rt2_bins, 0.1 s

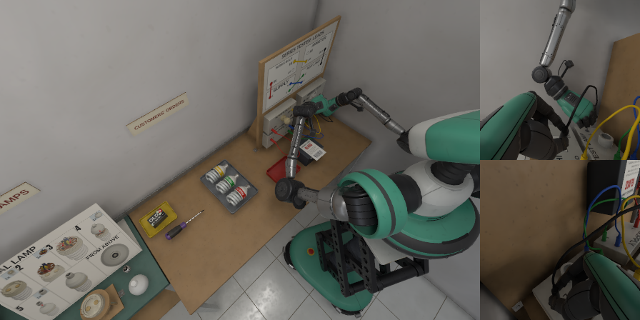R 688 -78 90, 80 -3 -59, -36 77 -52, 1, tips 17 35 124, 16 57 126, 6 45 63, -10 43 56, -22 42 51. L 579 43 227, 63 -23 -74, 7 97 -24, 1, tips 12 -35 124, 16 -58 126, 6 -44 65, -10 -42 58, -21 -41 53. Base. Camera -120 605 1053, 54 -12 -84, -28 -96 -4

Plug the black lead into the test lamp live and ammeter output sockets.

0 129 129 128 128 128 128 253 128 128 128 128 128 128 128 128 128 128 128 128 128 128 128 128 128 128 128 128 128 255 128 128 128 128 128 128 128 128 128 128 128 128 128 128 128 128 128 128
